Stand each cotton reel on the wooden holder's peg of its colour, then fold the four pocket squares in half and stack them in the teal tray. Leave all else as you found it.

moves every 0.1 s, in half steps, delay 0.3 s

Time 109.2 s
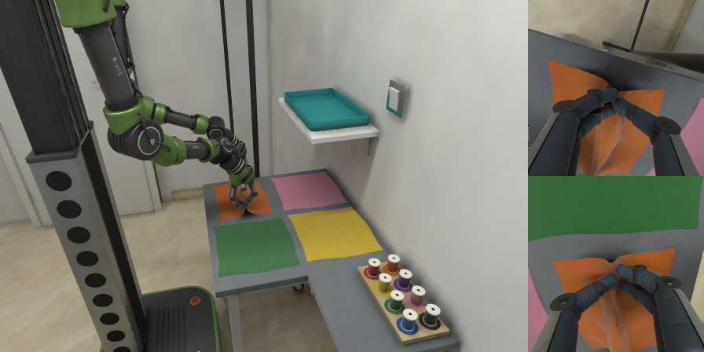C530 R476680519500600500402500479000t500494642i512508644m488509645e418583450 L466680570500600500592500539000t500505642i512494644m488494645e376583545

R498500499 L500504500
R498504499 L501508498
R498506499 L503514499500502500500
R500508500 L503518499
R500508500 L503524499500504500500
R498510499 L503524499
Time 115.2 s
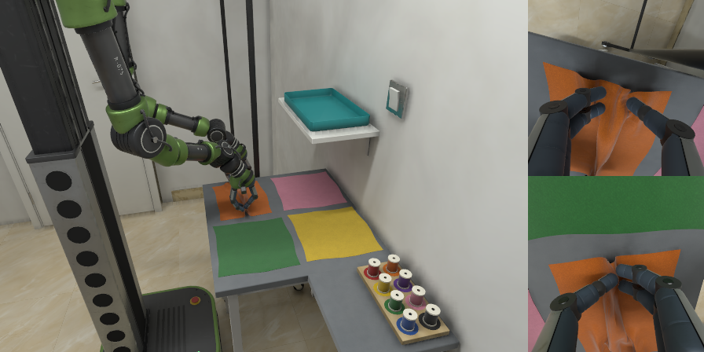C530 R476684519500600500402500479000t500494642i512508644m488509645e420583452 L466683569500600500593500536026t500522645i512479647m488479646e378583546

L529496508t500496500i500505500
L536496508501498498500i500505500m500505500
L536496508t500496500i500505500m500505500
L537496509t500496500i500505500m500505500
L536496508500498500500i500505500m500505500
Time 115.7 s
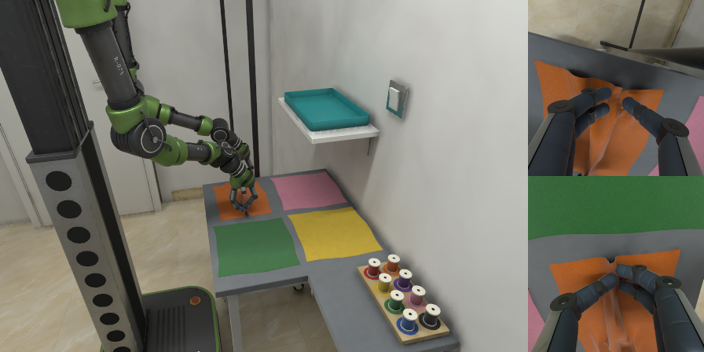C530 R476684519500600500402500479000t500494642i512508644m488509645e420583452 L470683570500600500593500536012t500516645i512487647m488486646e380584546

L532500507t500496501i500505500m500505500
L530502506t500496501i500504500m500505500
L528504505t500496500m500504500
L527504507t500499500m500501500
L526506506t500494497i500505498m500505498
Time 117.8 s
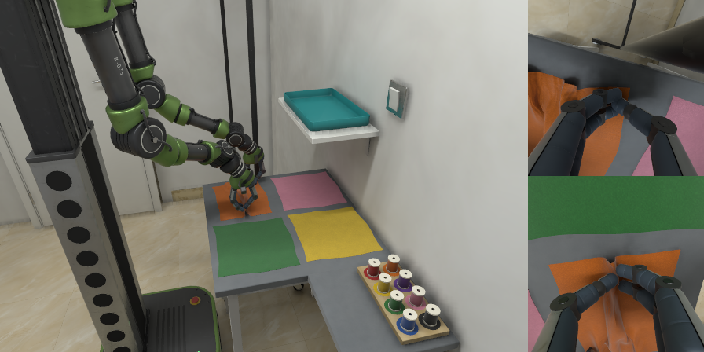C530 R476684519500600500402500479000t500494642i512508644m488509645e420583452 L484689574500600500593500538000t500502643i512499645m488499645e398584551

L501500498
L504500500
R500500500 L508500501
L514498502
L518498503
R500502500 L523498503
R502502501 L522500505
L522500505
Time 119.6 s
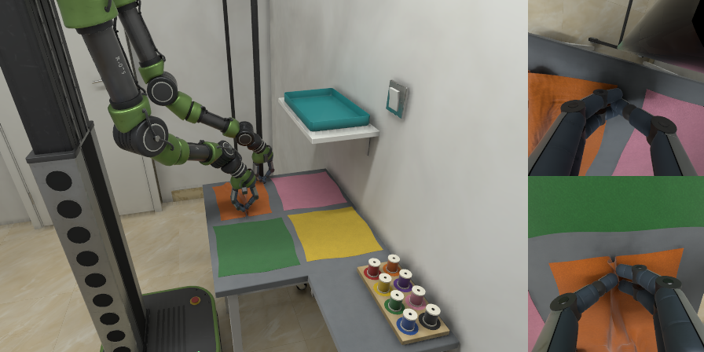C530 R476685520500600500402500479000t500494642i512508644m488509645e421583454 L493689576500600500593500538000t500502642i512499645m488499645e409582553

L498496499t500489494i500510495m500510495
L498492499t500496498i500505498m500504498
L499484497t500502501i500499501m500499501
L499478497t500503501i500498501m500498501
L497470497
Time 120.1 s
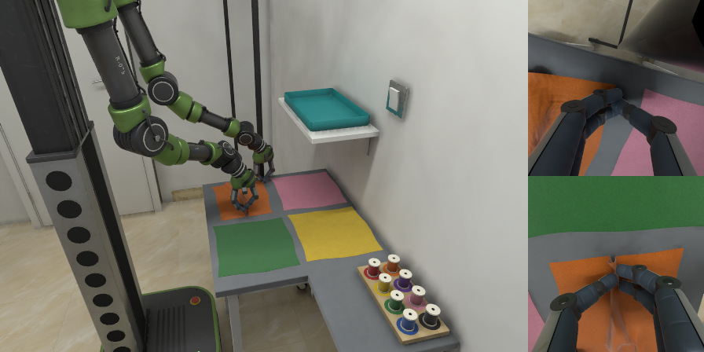C530 R476685520500600500402500479000t500494642i512508644m488509645e421583454 L493689576500600500593500538000t500502643i512499645m488499645e409582553

L493468497t500502500m500499500
L474472494t500505501i500495501m500495501
L454480490t500512502i500487501m500487501
L441488486t500516502i500483501m500483501
L433494483t500513501i500485500m500486500
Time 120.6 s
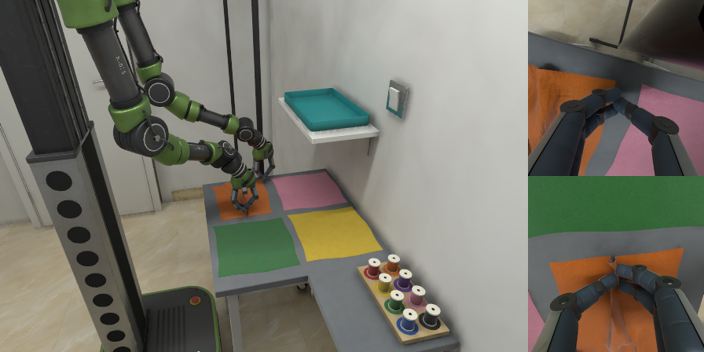C530 R476685520500600500402500479000t500494642i512508644m488509645e421583454 L493685576500600500593500538000t500505644i512497646m488497646e406582552

L429498483i500491500
L429498483
L429500483
L431500484t500499500i500500499m500501500
L435500484t500499500m500501500
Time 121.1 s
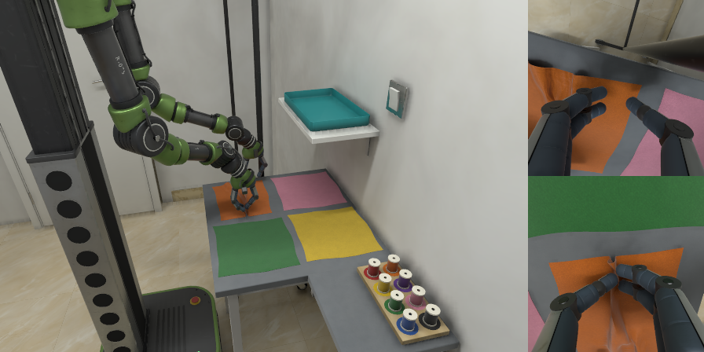C530 R476685520500600500402500479000t500494642i512508644m488509645e421583454 L482682573500600500593500538025t500522645i512480647m488480646e393584550

L441498486
L453498487
L467498491
L481500494
hold
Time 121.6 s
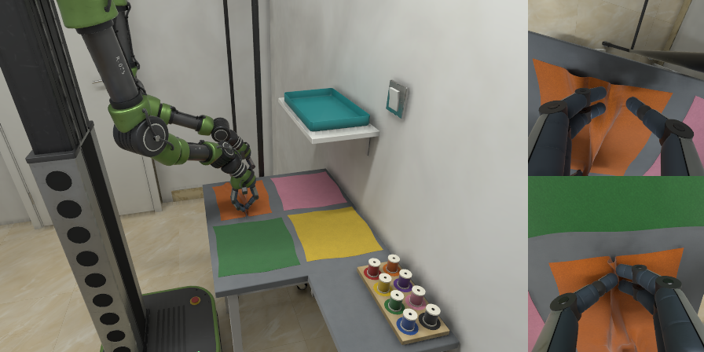C530 R476685520500600500402500479000t500494642i512508644m488509645e421583454 L470682571500600500593500538025t500522645i512479646m488480646e381584546

L496500498
hold
hold
L503498499
L511498500
L523498503
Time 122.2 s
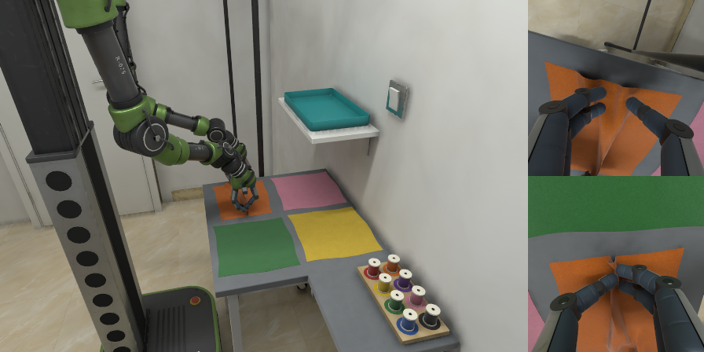C530 R477685520500600500402500479000t500494642i512508644m488509645e421583454 L466682570500600500593500538025t500522645i512479646m488480646e377583546

L535498504
L547498507
L558498507
L560502508
L558504507
L543510505
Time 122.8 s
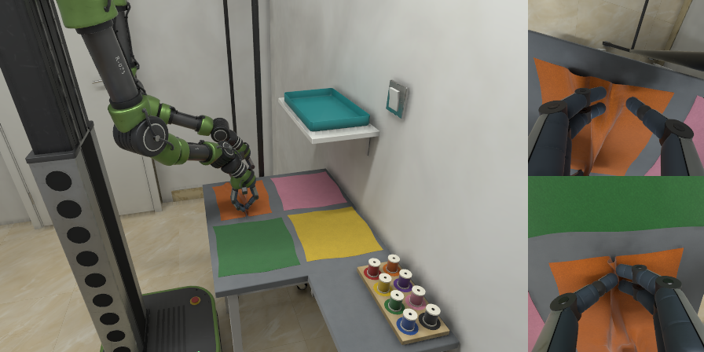C530 R476685520500600500402500479000t500494642i512508644m488509645e421583454 L470682570500600500593500538025t500522645i512479646m488480646e381584547

L525514502
L511520500
L503522499
L498522499
L498518499
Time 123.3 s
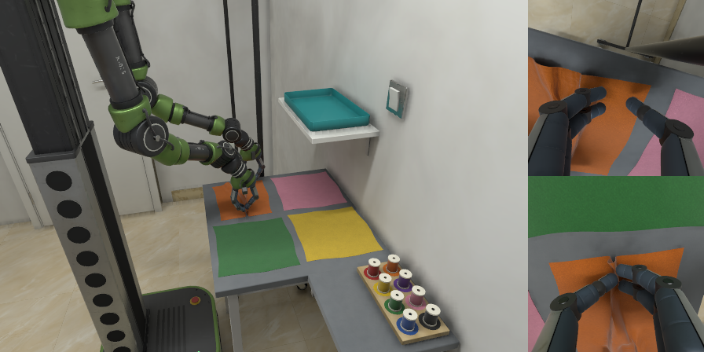C530 R477685520500600500402500479000t500494642i512508644m488509645e421583454 L481684572500600500593500538025t500522645i512479646m488480646e392584549

L498514499
L498510499
hold
hold
hold
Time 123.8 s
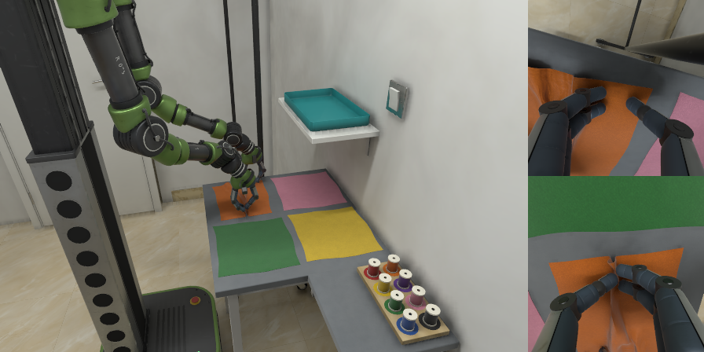C530 R476685520500600500402500479000t500494642i512508644m488509645e421583454 L481688572500600500593500538025t500522645i512479646m488480646e395584550

L500502500i500500501
L503500499
L508500501
L512502503m500500501
L518502503
L520502504i500503500m500499500
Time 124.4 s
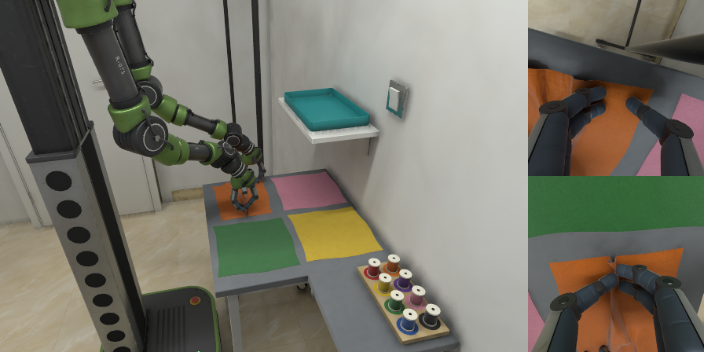C530 R476685520500600500402500479000t500494642i512508644m488509645e421583454 L482688572500600500593500538025t500521645i512479646m488480646e396584550

L523502503i500506499m500500499
L521502502i500508499m500501499
L518502503i500510499
L513502501t500498500i500505499m500502500
Lt500494498i500506498m500505499
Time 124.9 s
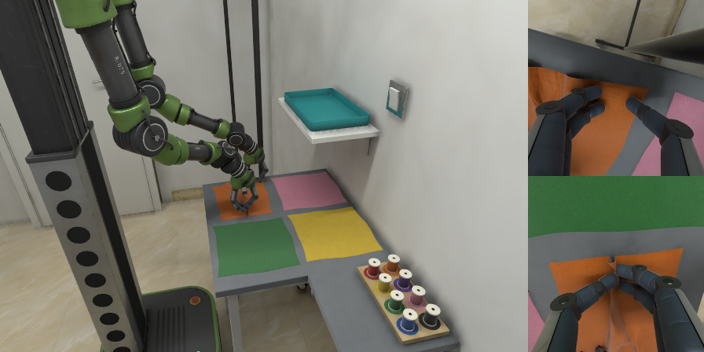C530 R476685520500600500402500479000t500494642i512508644m488509645e421583454 L484688573499600500593501538028t500521645i512473648m488479647e399583551

hold
Lt500497499i500504499m500503499
Lt500501501i500502500m500501500
Lt500506502i500502501m500496501
hold
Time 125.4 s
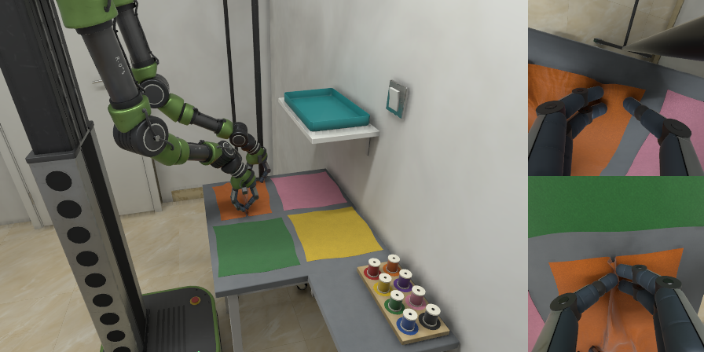C530 R476685520500600500402500479000t500494642i512508644m488509645e421583454 L487689573500600500593501538020t500517644i512477646m488483646e401583551

Li500503501
L498498499t500504500
L500494500t500503501i500503500
L500486500
L498478499t500502500i500501499m500498500
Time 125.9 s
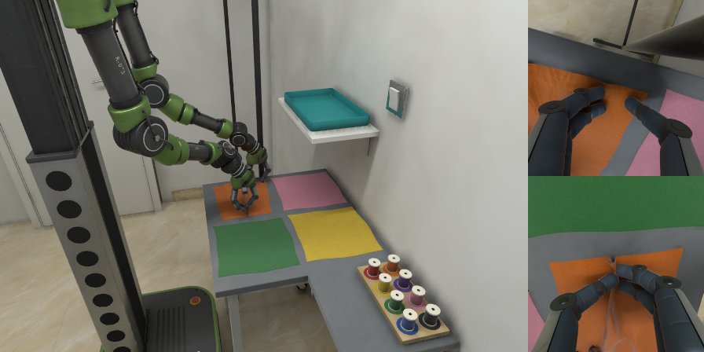C530 R476685520500600500402500479000t500494642i512508644m488509645e421583454 L487688573500600500593500538023t500520645i512478647m488481646e401583551

L488470497t500501500i500498500
L476470494i500497500m500498500
L460476492
L443486487
L433494485
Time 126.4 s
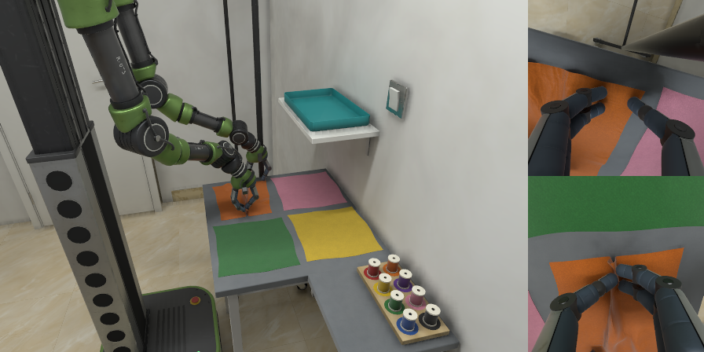C530 R477685520500600500402500479000t500494642i512508644m488509645e421583454 L487686573500600500593500538027t500524646i512480647m488479647e399584551

L428498485
L430498486
L438498487
L451500488
L464500492
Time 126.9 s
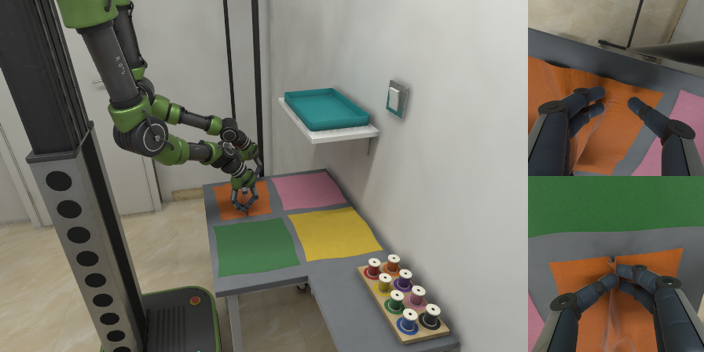C530 R476685520500600500402500479000t500494642i512508644m488509645e421583454 L477683571500600500593500538029t500524646i512478647m488478647e387584548

hold
hold
hold
hold
L498500499
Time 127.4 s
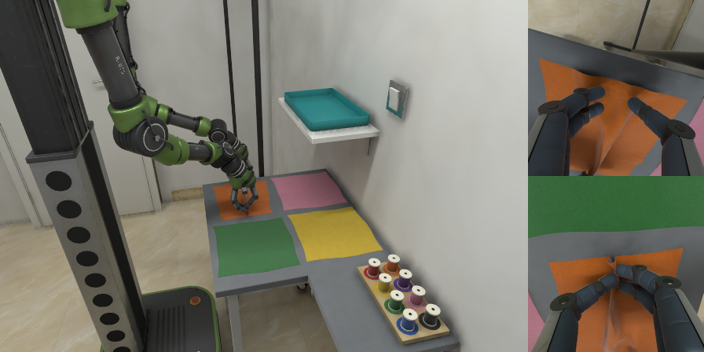C530 R476685520500600500402500479000t500494642i512508644m488509645e421583454 L468683569500600500593500538029t500524646i512477647m488478647e378584546

L498502499
L498508499
L501512498
L501518498
L501520498
L501520498
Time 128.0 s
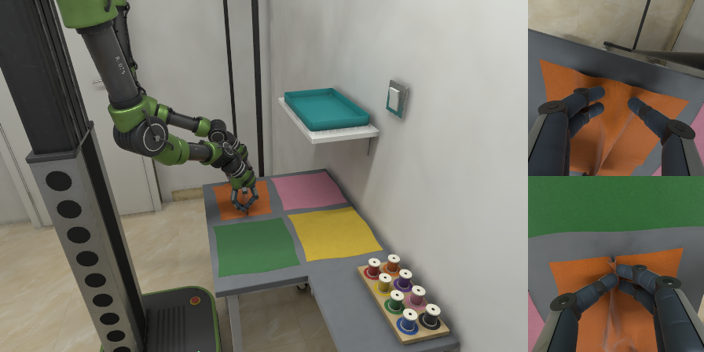C530 R476685520500600500402500479000t500494642i512508644m488509645e421583454 L467684569500600500593500538029t500524646i512477647m488478647e379584546

L500520500
L498514499
L498510499
hold
hold
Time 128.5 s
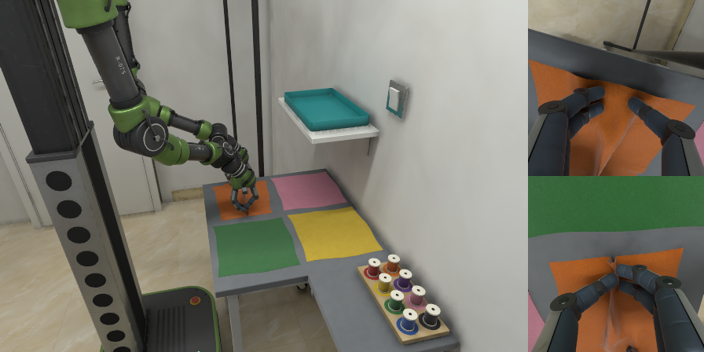C530 R476685520500600500402500479000t500494642i512508644m488509645e421583454 L468688569500600500593500538029t500524646i512477647m488478647e381584547

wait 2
Lt500497499i500502499m500502499
Lt500494498i500505499m500504499
Lt500490497i500508498m500507498
Lt500490497i500509498m500507498
Lt500488495i500513496m500510497
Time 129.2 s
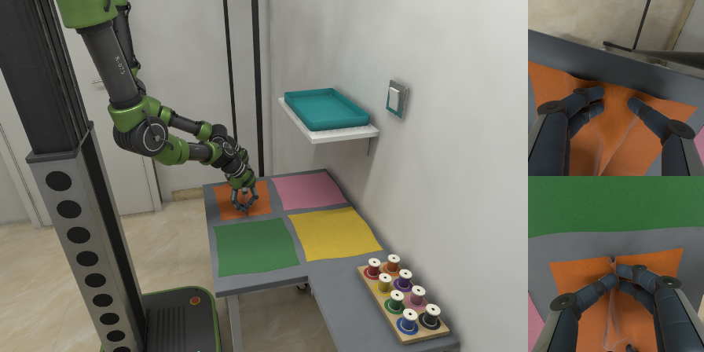C530 R476685520500600500402500479000t500494642i512508644m488509645e421583454 L468688569500600500593500538029t500523645i512477647m488478646e382584547

Lt500490496i500510497m500509498
L498500499t500495499i500506499m500505499
Lt500498501m500503500
Lt500501502m500500501
Lt500499501i500501501m500501501
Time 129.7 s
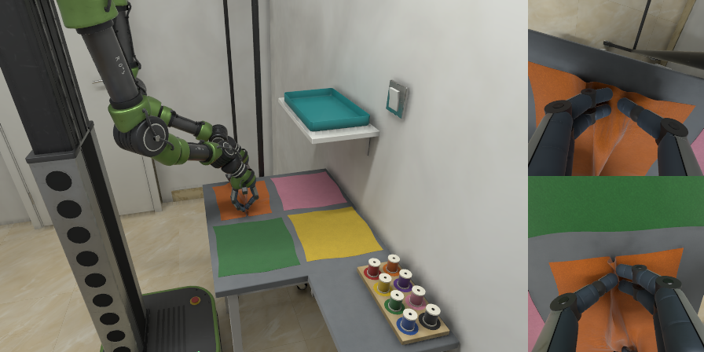C530 R477685520500600500402500479000t500494642i512508644m488509645e421583454 L468689569500600500593500538003t500509640i512489643m488489643e382584547

hold
Lt500493498i500506499m500506499
Lt500488494i500510496m500510496
Li500510496m500510496
Lt500490495i500509496m500509496
Li500508497
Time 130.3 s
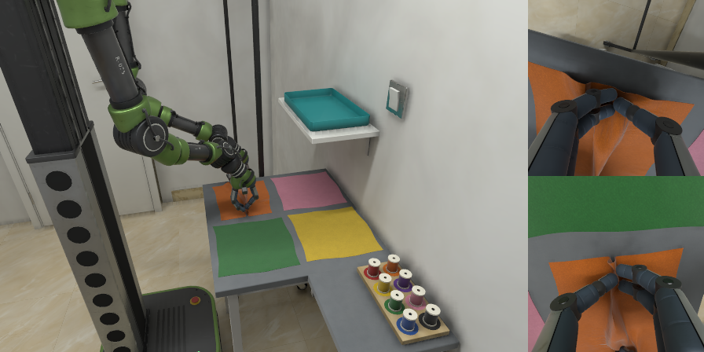C530 R476685520500600500402500479000t500494642i512508644m488509645e421583454 L468689569500600500593500538000t500505641i512493644m488492644e382584547

Lm500508497
Li500508497
Lt500491496m500509497
hold
L498498499i500509496m500509496
L498496499t500490495m500510496
R499496497 L498492499
R499492497 L498486499
R499488497 L498482499t500489495i500510496
R499486497 L498476499500498500500
R501484498 L496474498m500510495
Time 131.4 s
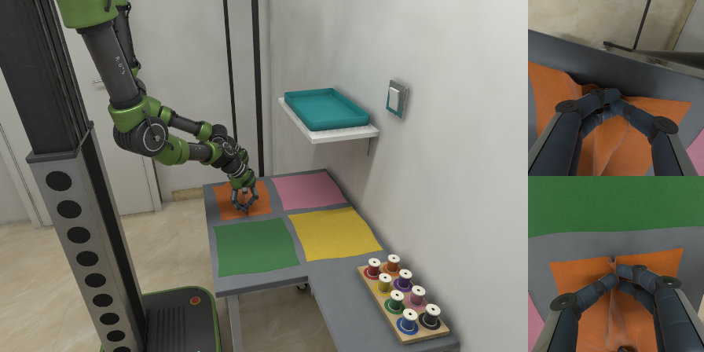C530 R476685520500600500402500479000t500494642i512508644m488509645e421583454 L468689569500600500593500538000t500501641i512496644m488496644e382584547

R501484498 L496474498t500489494i500511495m500511495
R501484498 L496474498
R501482498 L496472498
R502484496 L496474498t500488494
R502484496 L496474498500498500500
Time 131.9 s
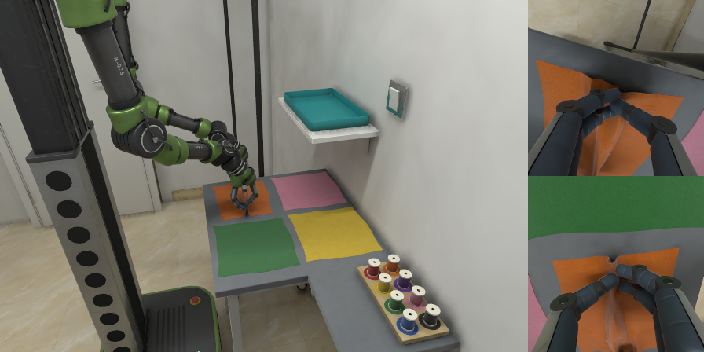C530 R477682520500600500402500479000t500494642i512508644m488509645e420583452 L467685569500600500592500538000t500501641i512497644m488497644e379584546

R499488497 L496480498
R499492497 L498484499
R498494499 Lm500512494
Lt500488493i500512494
hold
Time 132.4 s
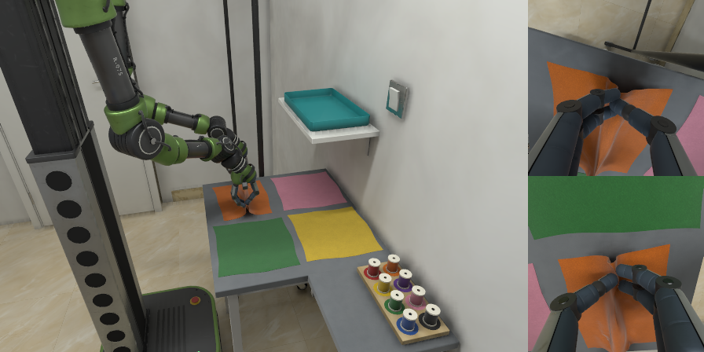C530 R477679519500600500402500479000t500494642i512508644m488509645e419583451 L467680569500600499592500539000t500501642i512497644m488497645e376583546

L498498499
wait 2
L500500500
R500502500 L503504499
R502504501 L506510500
R504508502 L509514499
R506510502 L513520501501502498500
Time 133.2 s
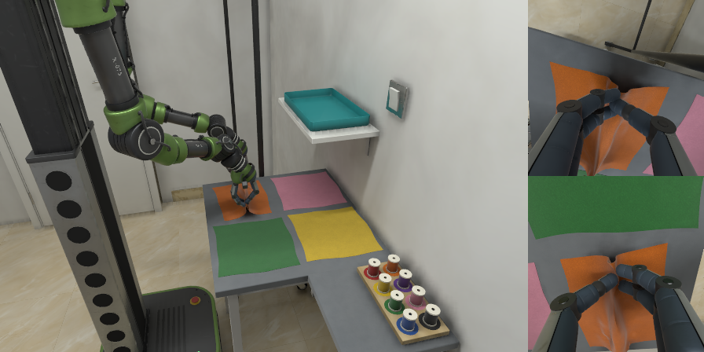C530 R477679519500600500402500479000t500494642i512508644m488509645e419583450 L467679569500600499592500539000t500501641i512497644m488497645e376583545

R506510502 L514524502
R506510502 L514526502
R506510502 L514526502500502500500
R506510502 L513524501
R506512502 L509522499
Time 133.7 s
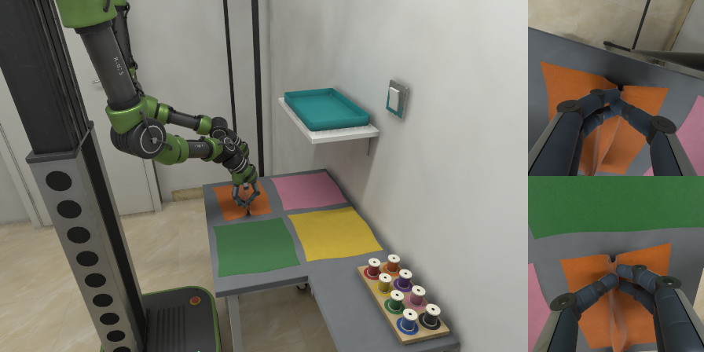C530 R478680520500600500402500479000t500494642i512508644m488509645e420583452 L469682570500600500592500539000t500501641i512497644m488497644e379584546

R506510502 L509518499
R504510502 L505516498
L505512498
R501504498 L501510498
hold
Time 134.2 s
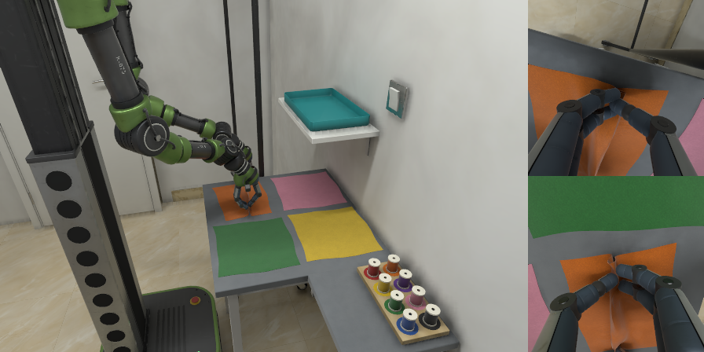C530 R479683520500600500402500479000t500494642i512508644m488509645e421583454 L472687570500600500593500538000t500501641i512497644m488497644e384584547

Lm500511495
hold
hold
hold
Lt500490494i500510495m500510495
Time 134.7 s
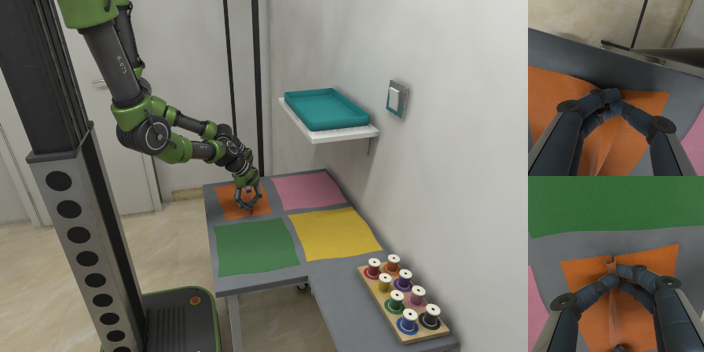C530 R480684521500600500402500479000t500494642i512508644m488509645e422582455 L472689570500600499593500538000t500500641i512497644m488497644e386584548

Lt500498498i500504498m500503498
Lt500509503i500494501m500494501
Lt500514504i500490502m500489502
Li500490502m500489502
Lm500489502
Lt500505501i500495501m500492502
Lt500504501m500494501
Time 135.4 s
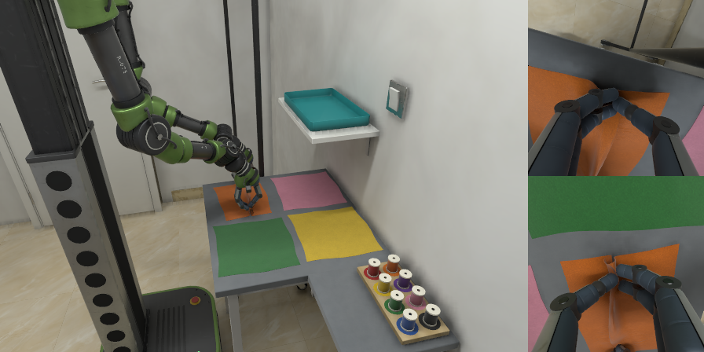C530 R480684520500600500402500479000t500494642i512508644m488509645e422582455 L472689570500600500593500538000t500504642i512495645m488495645e386584548

Lt500509501i500492501m500492501
Lt500509501i500492501m500492501
Lt500509501i500492501m500493501
Lt500507501
Lt500511501i500491500m500491500
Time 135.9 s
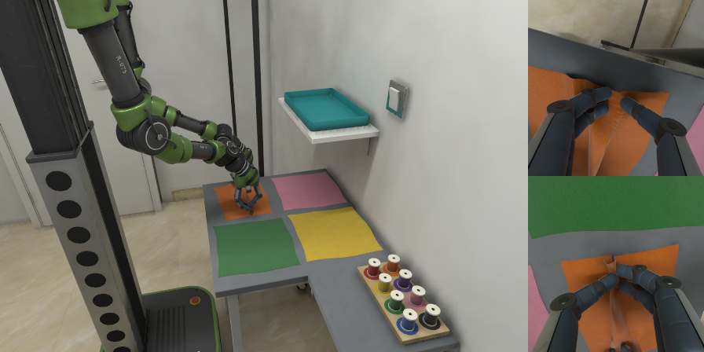C530 R480684520500600500402500479000t500494642i512508644m488509645e422582455 L472688570500600500593500538014t500515645i512485646m488483647e386584548

Lt500511501i500491500
Lt500511501
Lt500507501i500495500m500495500
Lt500497499i500503499m500504499
Lt500488497i500510498m500511498
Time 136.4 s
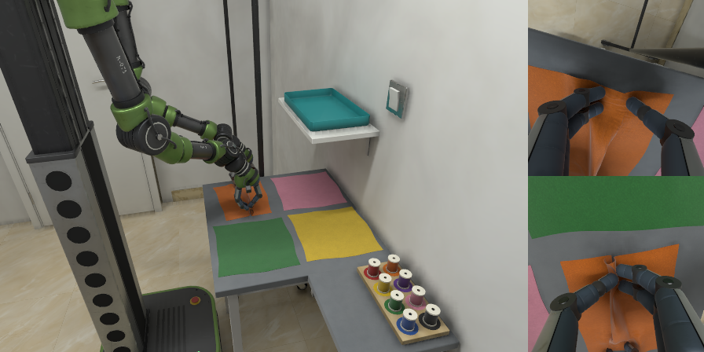C530 R480684520500600500402500479000t500494642i512508644m488509645e422582455 L472688570500600500593500538030t500523645i512477646m488475647e386584548

Lt500481494i500516496m500517496
Lt500481493i500516496m500515496
Lt500489495i500510497m500509497
Lt500503501i500499501m500499501
Lt500517506i500488504m500489504
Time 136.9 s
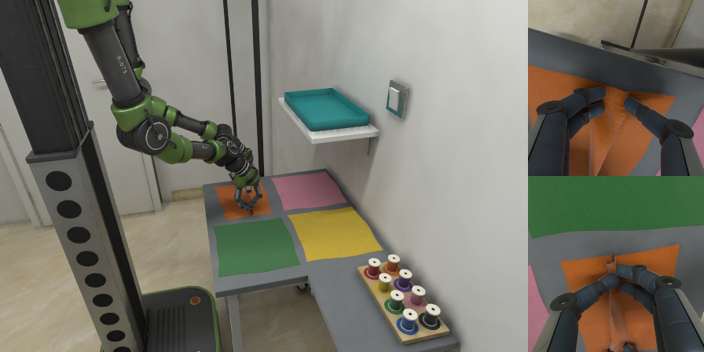C530 R480684521500600500402500479000t500494642i512508644m488509645e422582455 L472689570500600500593500538017t500515643i512482645m488481645e386584548

Lt500521507i500484504m500485504
hold
hold
Lt500505501i500495501m500495501
Lt500504501m500497501
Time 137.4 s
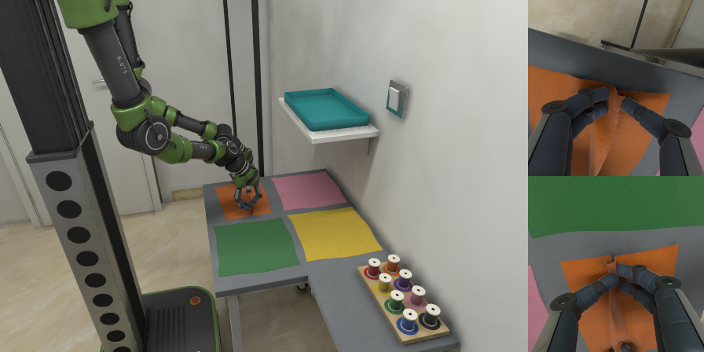C530 R480684520500600500402500479000t500494642i512508644m488509645e422582455 L472689570500600500593500538021t500519644i512481645m488481646e386584548

Lt500504501i500497501
Lt500504501i500497501
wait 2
L498498499t500503500
L498494499
L498486499
L498478499t500499500i500499500
L493470497i500501500m500501500
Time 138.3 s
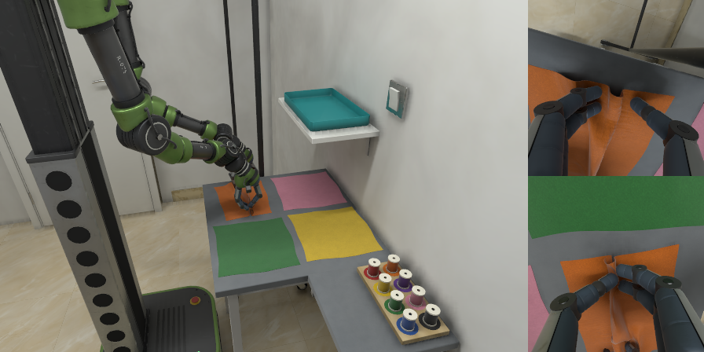C530 R480684520500600500402500479000t500494642i512508644m488509645e422582455 L472688570500600500593500538036t500528646i512474647m488474647e386584548

L487468495t500498500
L479474493
L473484493
L476492494
L480496496
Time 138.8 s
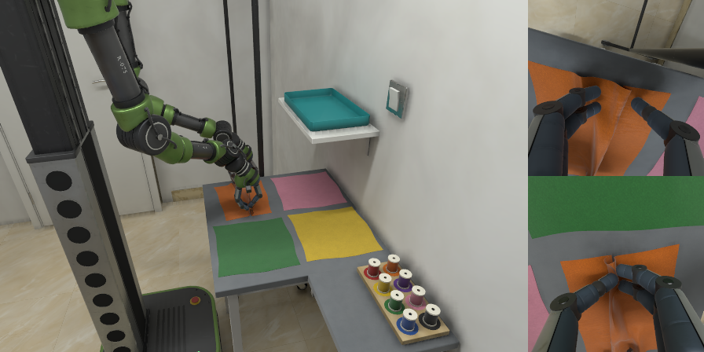C530 R480684521500600500402500479000t500494642i512508644m488509645e422582455 L472684570500600500593500538038t500528646i512473647m488474647e383584547

hold
hold
hold
hold
L497500497502504501500t500508500i500493500m500492500
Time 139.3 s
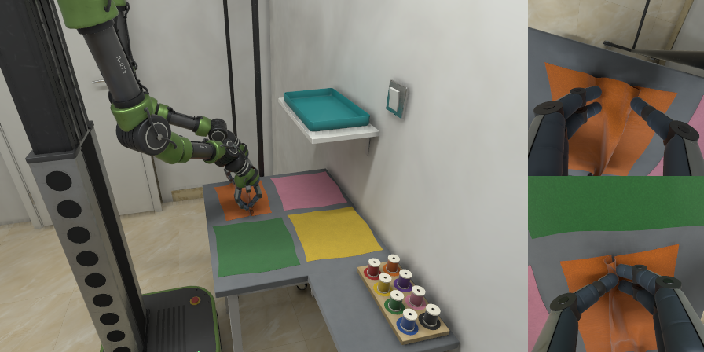C530 R480684520500600500402500479000t500494642i512508644m488509645e422582455 L468683569500600500593500538037t500528646i512473647m488474647e378584546

L496500494501508498500t500516500i500484500m500483500
L496506494t500523500i500477500m500476500
L497514497
L498522499500502500500i500489499
L499524497
L499524497
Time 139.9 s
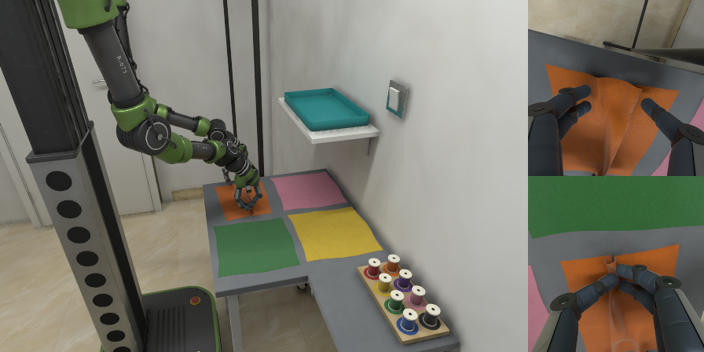C530 R480684521500600500402500479000t500494642i512508644m488509645e422582455 L467683569501600500594499535072t500545646i512456648m488456648e378584546

L501520498t500501500
L498516499
L498512499
hold
hold
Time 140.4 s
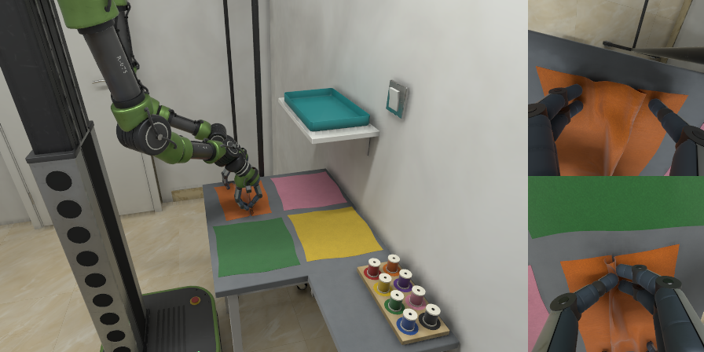C530 R480684520500600500402500479000t500494642i512508644m488509645e422582455 L468688568501600500594500534085t500552646i512449647m488450647e380584546

hold
Lm500499500
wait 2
Lt500502500i500498501m500498500
L498502499t500503500i500497501m500496500
Lt500503500i500496501
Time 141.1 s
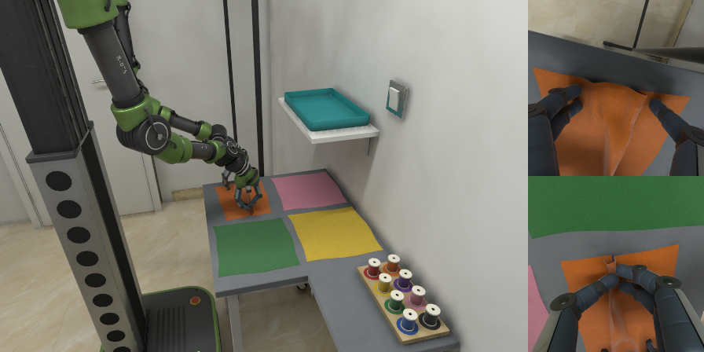C530 R480684521500600500402500479000t500494642i512508644m488509645e422582455 L468689568500600500594500534086t500552646i512449646m488449647e382584547

Li500496500
Lt500502500i500494500m500498500
L496504498t500503500i500493500m500498500
hold
L496504498t500504500i500489499m500496500
Li500489499m500497500
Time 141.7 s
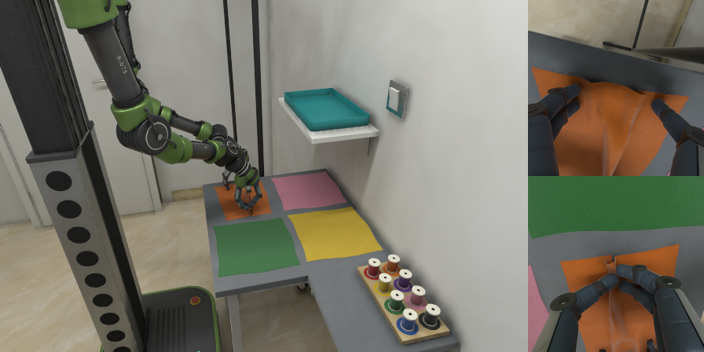C530 R480684520500600500402500479000t500494642i512508644m488509645e422582455 L468688569500600500594500534092t500555646i512447647m488445647e382584547

Li500488499
L494504498t500502500i500488498m500498500
Lt500503500i500487498m500497500
L496502498i500489498
Lt500506500i500497500m500493500
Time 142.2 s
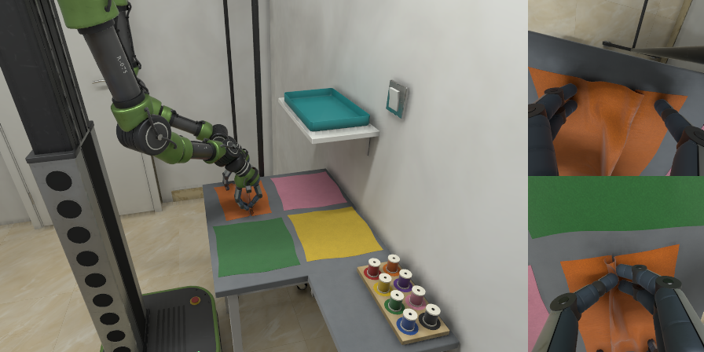C530 R480684520500600500402500479000t500494642i512508644m488509645e422582455 L468688569500600500594500534101t500559646i512442647m488442647e382584547

L498502499t500505499i500504501m500492499
Lt500506499i500503501m500489499
Lt500503500m500489499
L498502499t500504500i500498500m500487498
Li500497500m500490498
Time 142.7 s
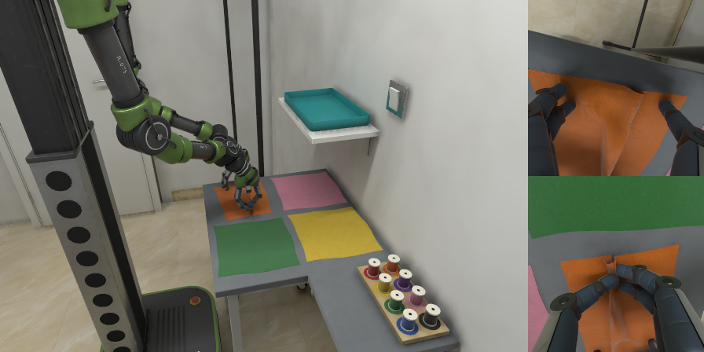C530 R480684520500600500402500479000t500494642i512508644m488509645e422582455 L469689569500600500594500534113t500566646i512433646m488439647e382584547

Lm500496499
Lt500503500i500496500m500502501
Lt500503500i500494500
Li500494500
Li500495499
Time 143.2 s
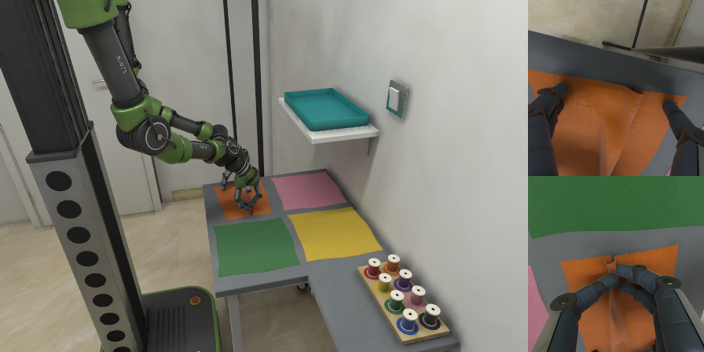C530 R480684520500600500402500479000t500494642i512508644m488509645e422582455 L469689569500600500594500534124t500570645i512432647m488425645e383584547

Lt500502500i500495499m500499500
L498500499t500503500i500495499m500498500
Lt500503500
L500500500t500503500i500498500
Li500501501
Lt500501500i500503501
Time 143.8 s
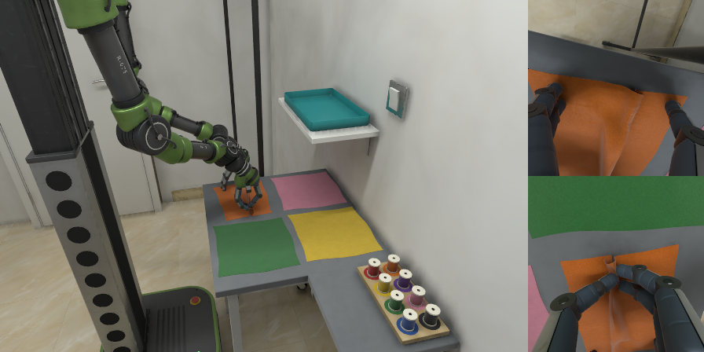C530 R480684520500600500402500479000t500494642i512508644m488509645e422582455 L469689569500600500594500534126t500574645i512424646m488427646e383584547

Li500504501
Lt500499500i500505501
hold
Li500504501
Lt500499500m500501501
hold
L499498497t500498500i500503501
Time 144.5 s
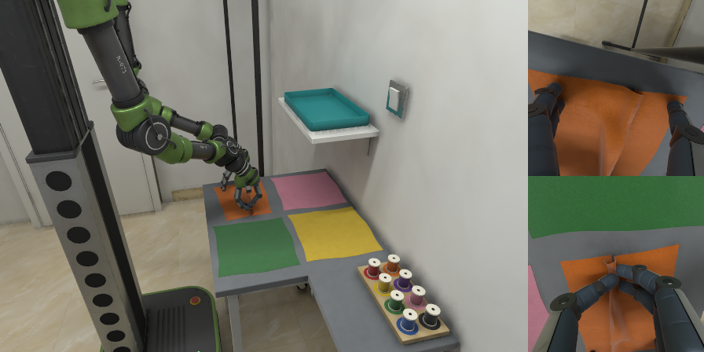C530 R480684520500600500402500479000t500494642i512508644m488509645e422582455 L469689569500600500594500535126t500576645i512425646m488425646e383584547

L499496497i500503501
L498488499
L498480499i500502501
L498474499t500501500i500499500
L498472499m500500499
L498476499
L498480499
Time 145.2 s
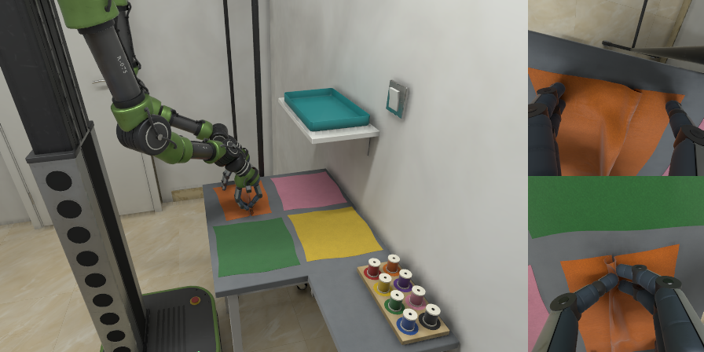C530 R480684521500600500402500479000t500494642i512508644m488509645e422582455 L469687569500600500594500535126t500574645i512428647m488426647e382584547

Li500499500m500499500
hold
hold
hold
L503498497t500493500i500506500m500506500
